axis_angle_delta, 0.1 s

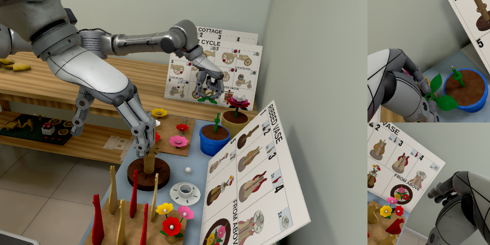R 627 17 329, 0 0 -100, 100 0 0, 104, tips 9 -10 133, 25 112 135, 7 113 135, -11 113 131. L 726 538 171, 2 -8 -100, -100 -8 -2, 5, tips 17 -36 122, 18 -66 124, 7 -48 69, -11 -45 62. Camera 809 -322 594, -15 84 -53, 97 24 9

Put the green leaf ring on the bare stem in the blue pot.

right position: 0.0 0.0 0.0
left position: 1.9 -1.7 1.8; rotation: 0.30 -0.15 0.94 1.2; gripper: 0.0; thumb: 0.0 -0.5 -0.1; index: 0.1 0.4 -0.2; middle: 0.0 0.0 0.0; ring: 0.0 0.0 0.0
